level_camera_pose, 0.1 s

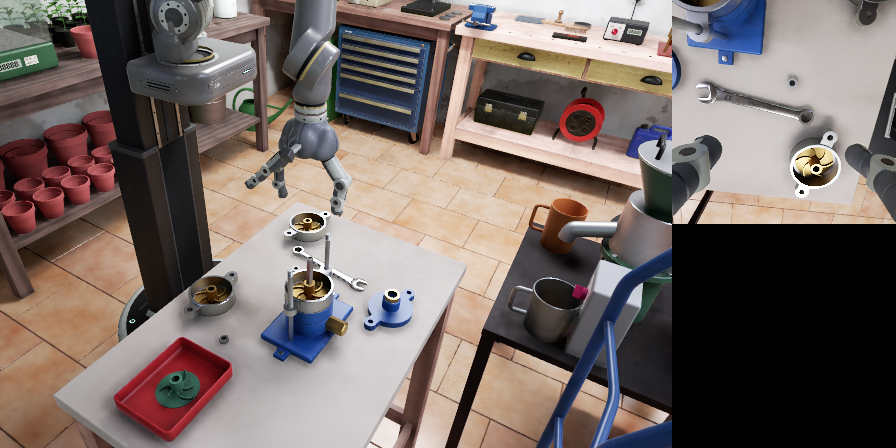R -30 533 846, 0 100 -1, -90 1 44, 104, tips 0 -65 176, 30 123 158, 0 63 178, -30 124 157. Camera 713, 3 58 82, 100 -5 0
R493633462500600499410501544104t500500500i500500500m500500500r500500500

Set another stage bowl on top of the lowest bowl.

R492640473500600500415500553105t500499500i500502498
